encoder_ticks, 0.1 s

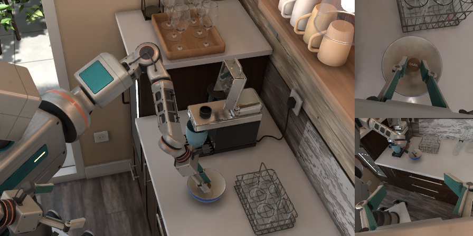R joints 89 37 -29 126 -109 106 -13, 383 -77 423, 27 77 -58, 95 -30 5, 144. L joints -45 124 33 119 -132 68 70, 580 431 68, 48 21 -85, 39 -92 0, 36. Torso joints 299. Camera 960 -545 1460, -33 62 -71, 87 50 3
3060,2466,1714,3477,804,3259,1901,144,1532,3456,2420,3401,546,2822,2846,36,299

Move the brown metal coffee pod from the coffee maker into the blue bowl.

3059,2466,1715,3478,805,3259,1901,144,1517,3457,2419,3401,531,2813,2862,35,300
